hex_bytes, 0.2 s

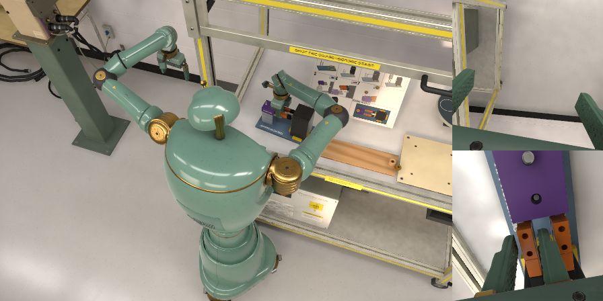R 146 1426 1102, 0 100 -1, 48 1 88, 23. L -308 1250 1204, 0 100 0, -89 0 45, 110. Base. Camera 1539, -6 84 54, 100 7 0

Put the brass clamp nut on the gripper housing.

8028087DE800800800C9D800800800800800800000800800800
